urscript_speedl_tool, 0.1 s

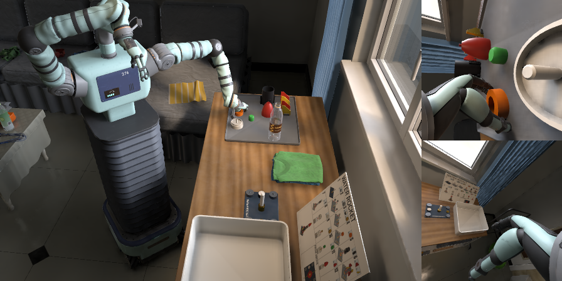R -260 599 1110, 0 100 0, 53 0 -85, 81, tips 13 -10 103, 18 89 104, 3 90 105. L 138 1222 1749, -21 84 49, -92 0 -40, 70, tips 12 2 105, 18 -81 106, 4 -81 105. Base. Camera 1242, -1 63 77, 100 2 0

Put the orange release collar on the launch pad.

speedl(in_tool([0.000, 0.000, 0.000, 0.00, 0.00, 0.00]), a=5) # right
rq_move(0) # right
set_thumb([0.000, 0.000, 0.000]) # right
set_index([0.000, 0.000, 0.000]) # right
set_middle([0.000, 0.000, 0.000]) # right
speedl(in_tool([0.000, 0.000, 0.000, 0.00, 0.00, 0.00]), a=5) # left
rq_move(87) # left
set_thumb([0.000, -0.050, 0.000]) # left
set_index([0.000, 0.060, 0.000]) # left
set_middle([0.000, 0.050, 0.000]) # left
set_base([0.000, 0.000, 0.00])
